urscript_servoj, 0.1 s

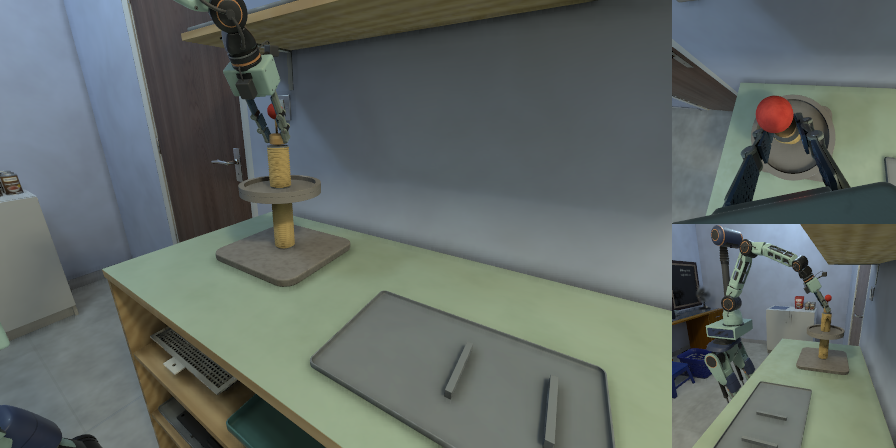R joints -4 19 -19 92 35 45 -53, 656 -36 1179, 53 20 -82, 35 -94 0, 39. Torso joints 394. Base. Camera 96 -641 1232, 75 56 -35, 59 -80 -1
servoj([-0.0721, 0.3379, -0.3320, 1.6040, 0.6175, 0.7800, -0.9192])
rq_move(183)
set_torso([0.394])
set_base([0.000, 0.000, 0.0000])

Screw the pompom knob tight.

servoj([-0.3414, 0.3154, -0.5171, 1.6638, 0.3706, 0.6322, -0.3545])
rq_move(200)
